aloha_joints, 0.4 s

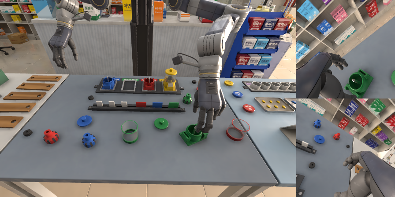R joints 88 103 -99 130 59 -57 69, 393 -312 167, -1 0 -100, 97 -23 -1, 67, tips 15 6 125, 24 88 125, 6 88 125, -10 40 66, -21 40 59. L joints 37 80 -94 67 61 -51 37, 666 213 94, 0 0 -100, -100 5 0, 72, tips 14 -3 124, 24 -90 125, 6 -90 125, -10 -40 66, -22 -39 60. Torso joints 566. Base. Camera 982 36 445, -77 1 -64, 0 100 2
[0.645, 1.401, -1.634, 1.168, 1.068, -0.892, 0.644, 0.75, 0.014, -0.003, 0.124, 0.024, -0.090, 0.125, 0.006, -0.090, 0.125, -0.010, -0.040, 0.066, -0.022, -0.039, 0.060, 1.533, 1.798, -1.733, 2.269, 1.028, -0.990, 1.208, 0.69, 0.015, 0.006, 0.125, 0.024, 0.088, 0.125, 0.006, 0.088, 0.125, -0.010, 0.040, 0.066, -0.021, 0.040, 0.059, 0.566, 0.000, 0.000, 0.000]

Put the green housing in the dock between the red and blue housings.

[0.619, 1.381, -1.644, 1.130, 1.049, -0.871, 0.656, 0.75, 0.015, -0.003, 0.124, 0.024, -0.090, 0.125, 0.006, -0.091, 0.125, -0.010, -0.040, 0.066, -0.021, -0.039, 0.059, 1.716, 1.761, -1.631, 2.010, 1.621, -0.802, 0.163, 0.70, 0.015, 0.006, 0.125, 0.024, 0.087, 0.125, 0.006, 0.087, 0.125, -0.010, 0.041, 0.065, -0.021, 0.040, 0.059, 0.566, 0.000, 0.000, 0.000]
